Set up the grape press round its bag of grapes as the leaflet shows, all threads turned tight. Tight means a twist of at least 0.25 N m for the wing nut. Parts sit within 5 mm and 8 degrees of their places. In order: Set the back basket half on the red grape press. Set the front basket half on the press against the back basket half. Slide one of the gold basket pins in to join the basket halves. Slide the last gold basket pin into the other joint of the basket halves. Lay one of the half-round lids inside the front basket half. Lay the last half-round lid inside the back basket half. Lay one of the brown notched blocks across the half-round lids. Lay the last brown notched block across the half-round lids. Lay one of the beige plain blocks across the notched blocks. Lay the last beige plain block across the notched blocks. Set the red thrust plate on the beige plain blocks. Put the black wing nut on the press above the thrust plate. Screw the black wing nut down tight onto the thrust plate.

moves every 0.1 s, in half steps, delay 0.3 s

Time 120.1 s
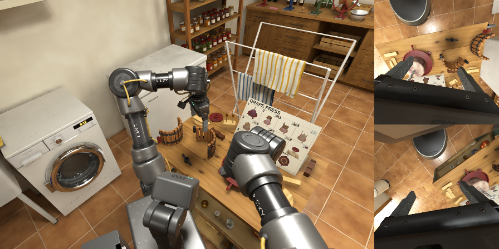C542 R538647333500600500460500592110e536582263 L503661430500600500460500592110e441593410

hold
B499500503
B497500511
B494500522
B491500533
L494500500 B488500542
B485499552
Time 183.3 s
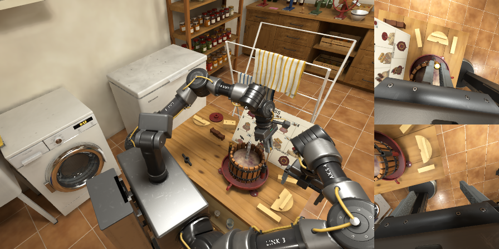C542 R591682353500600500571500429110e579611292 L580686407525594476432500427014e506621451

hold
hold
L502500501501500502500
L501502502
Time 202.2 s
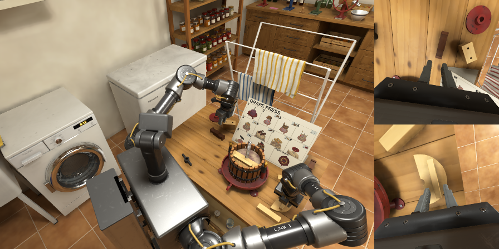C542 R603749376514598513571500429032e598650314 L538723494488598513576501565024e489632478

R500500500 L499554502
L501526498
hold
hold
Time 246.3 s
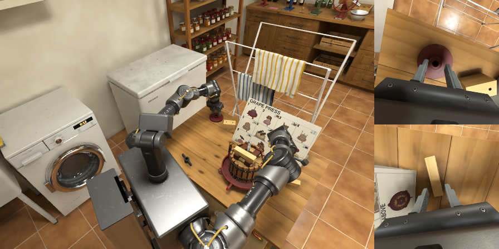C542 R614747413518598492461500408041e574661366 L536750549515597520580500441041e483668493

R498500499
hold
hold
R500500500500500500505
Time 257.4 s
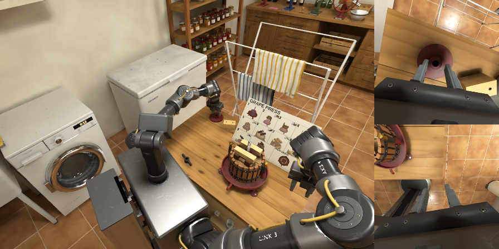C542 R591681353500600500586500450041e572603293 L536750549515597520580500441041e483668492

L498504499
L498510499
L498510501
L498510499
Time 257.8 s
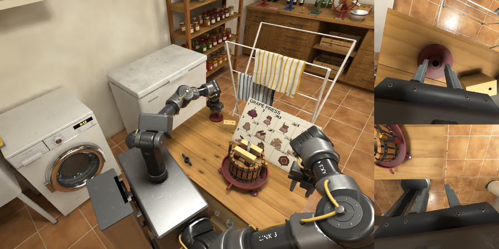C542 R591681353500600500586499450041e572603293 L536750549515597520580500441042e483668492

L498510499502500499500
L500510500
L500510500500500500500
L501510498
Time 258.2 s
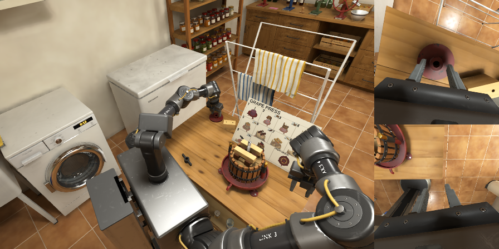C542 R591681353500600500586499450041e572603293 L536752549515597520580500441052e482669493

L500510500
L500508500
L500506500
hold
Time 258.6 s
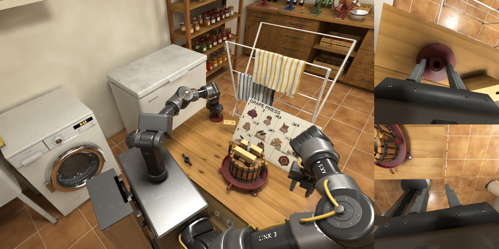C542 R591681353501600500586499450041e572603293 L536754549515597521580500440052e482670493

hold
hold
L500498500500500500460
L500498500500500500460
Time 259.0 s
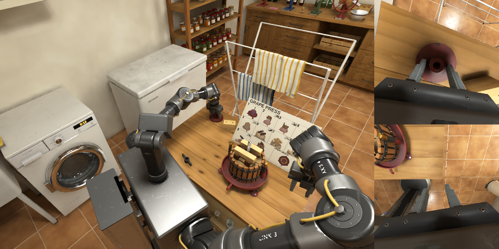C542 R591681353500600500586499450041e572603293 L536756549515597521580500440052e482671493

L500500500500500500460
L498500499500500500460
L500500500500500500466
hold
L500494500
L500478500
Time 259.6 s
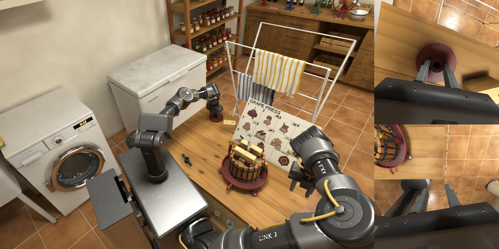C542 R591681353500600500586499450041e572603293 L536756549515597521580500440034e482671493

L501454490
L505428470
L510412447502502501500
L517406424
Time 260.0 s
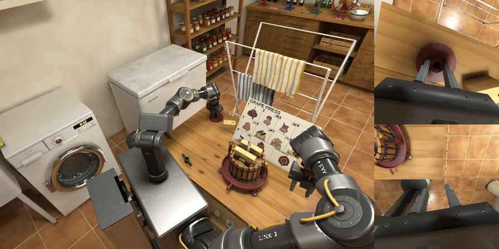C542 R591682353500600500586499450041e572603293 L536755549515597520580500440032e482670493

R501500498 L520414406500504500500
L523422396
L523428394
L524428392500504500500e501440484
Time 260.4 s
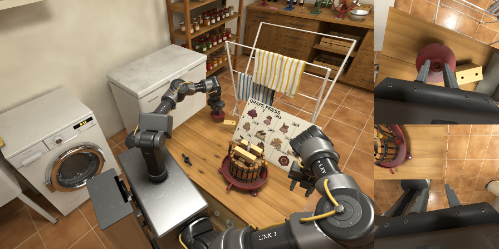C542 R591681353500600500586499450041e572603293 L538739540515597521580500440032e475658495

L522430392e507434477
L523430388500504500500e514426467
L523430388e520426460
L523430388500502500500e523422451
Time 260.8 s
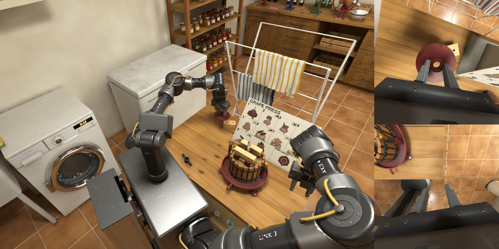C542 R592681353500600500586499450041e572603293 L543724518516597521579500438032e473646494

L521432389500502500500e526430449
L521432389498504499500e526430441
L522430392e527432437
L523430390500504500500e528438433
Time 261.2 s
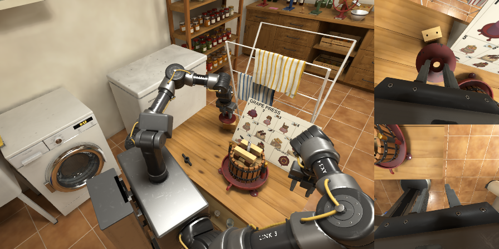C542 R592681353500600500586499450041e572603293 L548710495517596521577500437032e477631486

L523430390e527436425
L523432388500502500500e526438420
L523432390500502500500e526446420
L522434392500504500500e520446412
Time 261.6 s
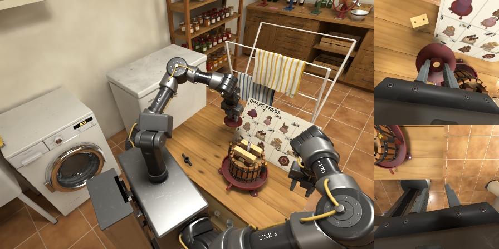C542 R592681353500600500586499450041e572603293 L552697473517597520576500435032e482618474

L525436390e518448405
L523444388500504500500e521462408
L522464392e526480422
L518496412e529496444
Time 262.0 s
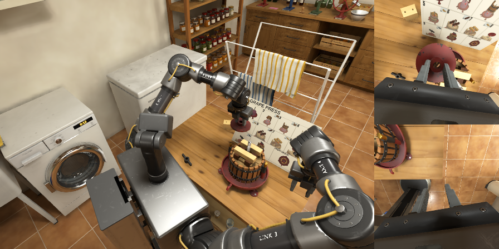C542 R592682353500600500586499450041e572603293 L557683450517597519574500433032e487606456

L514520439e526508468
L507530471500502500500e519512491
L501526490e511512503
L499512498e505506506
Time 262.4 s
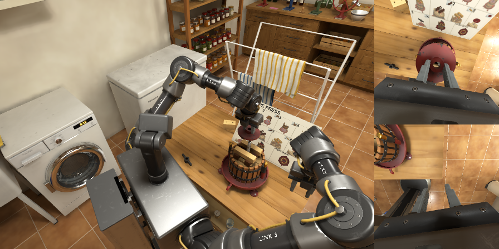C542 R592681353500600500586499450041e572603293 L562677426517597519573500432032e494601439

L496504499e499502504
Le498500501
hold
hold
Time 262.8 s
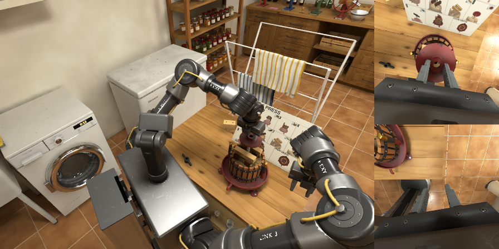C542 R592682353500600500586499450041e572603293 L563682424517597519573500431032e496603439

L500496500
hold
hold
hold
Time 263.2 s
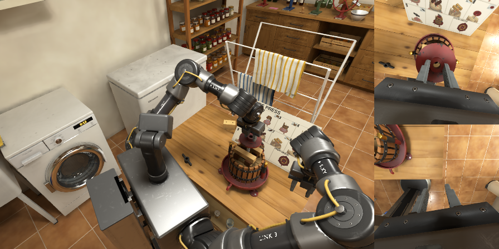C542 R592682353500600500586500450041e572603293 L563682424517597519573500431032e496603439

hold
hold
hold
L496494499
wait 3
L500498500502500494500
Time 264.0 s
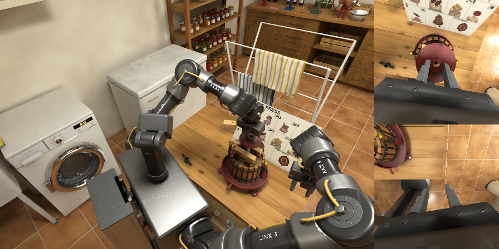C542 R592682353500600500586499450041e572603293 L563682424517597519573500431032e496603439

L498500499502500492500
L496504499502500494500
L498508499
L498510499
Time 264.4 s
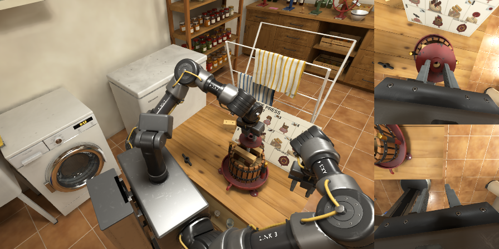C542 R592682353500600500586500450041e572603293 L563682424520596520573499431032e495603440

L500510500
L500510500
L498514499
L498520499
